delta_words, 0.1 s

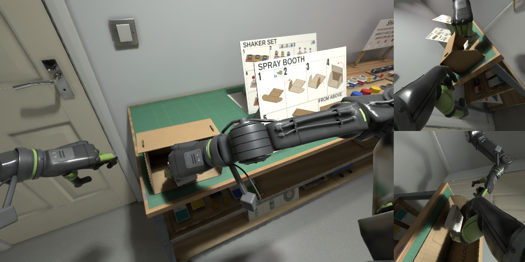R -37 380 283, -18 81 56, -96 -1 -29, 32, tips 15 17 124, 15 84 125, 6 45 63, -10 43 56, -22 41 51. L -257 387 271, 7 95 30, -81 23 -53, 28, tips 16 -17 106, 16 -76 107, 6 -44 74, -10 -40 66, -21 -39 59. Base. Head -16 41. Camera 441, 0 66 75, 100 0 0

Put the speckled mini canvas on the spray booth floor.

R left 2 down 27 away 33 tipaway 7 cw 3 tipleft 3 close 15t500511498i501489500m500500500r500500500l500500500 L right 0t500500501i500500500m500500500r500500500l500500500 B500500500 E500500
